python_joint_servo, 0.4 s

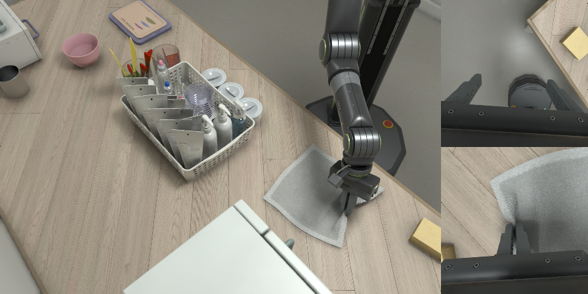R joints 29 1 63 2 -70 44, 635 -189 29, 34 3 -94, -57 -79 -23, 5. L joints 49 11 69 14 -116 8, 641 235 232, 0 0 -100, 0 -100 0, 110. Torso joints 800. Camera 1094 -447 953, -56 -8 -82, -9 100 -3
right.servo_j([0.506, 0.017, 1.097, 0.037, -1.230, 0.772])
right.gripper.move(0.005)
left.servo_j([0.851, 0.199, 1.198, 0.240, -2.026, 0.147])
left.gripper.move(0.110)
torso.move(0.800)

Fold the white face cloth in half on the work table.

right.servo_j([0.348, 0.127, 1.300, 0.343, -1.131, 0.703])
right.gripper.move(0.000)
left.servo_j([0.852, 0.199, 1.197, 0.239, -2.025, 0.146])
